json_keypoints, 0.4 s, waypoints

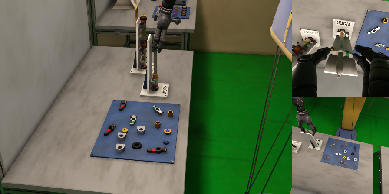R 629 -495 278, 22 -5 -97, 6 100 -4, 73, tips 0 -44 181, 15 53 178, -15 51 183. Base. Camera 667 1321 1022, 1 -86 -51, -100 -1 0
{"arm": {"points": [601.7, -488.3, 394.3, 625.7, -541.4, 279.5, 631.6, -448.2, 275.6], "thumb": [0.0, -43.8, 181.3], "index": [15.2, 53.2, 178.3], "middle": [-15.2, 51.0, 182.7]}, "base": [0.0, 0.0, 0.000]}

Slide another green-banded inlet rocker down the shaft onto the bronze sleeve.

{"arm": {"points": [579.4, -483.6, 284.2, 623.2, -533.5, 176.8, 629.2, -455.1, 171.8], "thumb": [0.0, -36.4, 180.6], "index": [15.2, 53.5, 178.2], "middle": [-15.2, 39.7, 182.2]}}
